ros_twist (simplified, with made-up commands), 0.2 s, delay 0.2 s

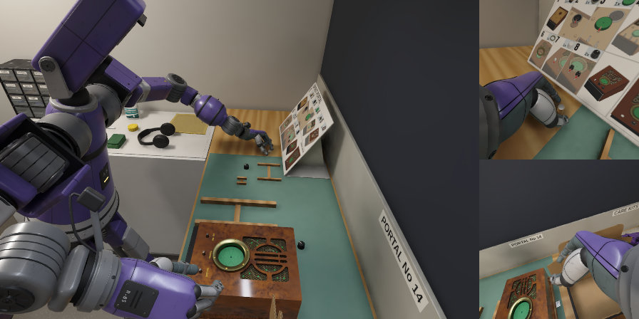R 420 -390 1254, 35 62 -71, 87 -50 -1, 17, tips 15 24 125, 15 69 126, 6 44 74, -10 40 66. L 558 476 916, 59 -34 -73, -50 -87 0, 19, tips 15 -23 125, 15 -71 125, 6 -43 74, -10 -40 66. Base. Camera 483 -619 1641, -5 81 -58, 100 7 2

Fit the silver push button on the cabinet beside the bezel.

right_twist: {linear: {x: 0.000, y: 0.000, z: 0.000}, angular: {x: 0.00, y: 0.00, z: 0.00}}
right_gripper: {position: 0.017}
right_thumb: {thumb_x: 0.000, thumb_y: 0.000, thumb_z: 0.000}
right_index: {index_x: 0.000, index_y: 0.000, index_z: 0.000}
right_middle: {middle_x: 0.000, middle_y: 0.000, middle_z: 0.000}
right_ring: {ring_x: 0.000, ring_y: 0.000, ring_z: 0.000}
left_twist: {linear: {x: 0.000, y: 0.000, z: 0.000}, angular: {x: 0.00, y: 0.00, z: 0.00}}
left_gripper: {position: 0.009}
left_thumb: {thumb_x: 0.000, thumb_y: -0.005, thumb_z: 0.005}
left_index: {index_x: 0.000, index_y: 0.013, index_z: 0.000}
left_middle: {middle_x: 0.000, middle_y: 0.000, middle_z: 0.000}
left_ring: {ring_x: 0.000, ring_y: 0.000, ring_z: 0.000}
cmd_vel: {linear: {x: 0.000, y: 0.000}, angular: {z: 0.00}}
